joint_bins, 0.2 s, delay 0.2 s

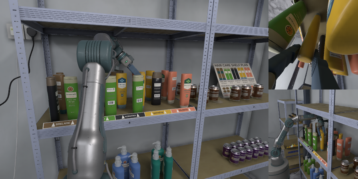R joints 16 22 64 -42 90 83, 542 -319 1210, -13 -66 -74, 98 -19 -1, 39. Torso joints 43. Base. Camera -301 -26 1333, 93 -29 -22, -29 -96 1

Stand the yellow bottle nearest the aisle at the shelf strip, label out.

128 129 125 128 130 126 82 128 128 128 128
